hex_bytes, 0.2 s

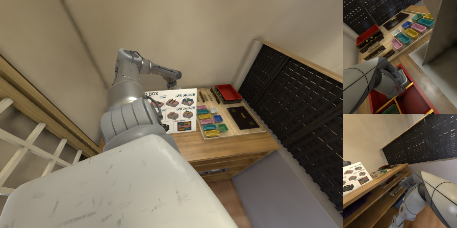R 152 640 -191, -37 52 77, 85 -14 50, 104, tips 9 -10 133, 25 112 135, 6 113 135, -11 113 131. L 36 642 714, -25 96 -10, -97 -25 -4, 0, tips 17 -42 134, 24 -57 134, 6 -56 133, -11 -43 71. Base. Head 64 48. Camera 695, 0 75 66, 100 0 0

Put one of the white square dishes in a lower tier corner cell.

800800800800800800000800800800800800800800800800800800800800800800800800800F417F387E8147FE7B78148087D480D800800800800800800800800
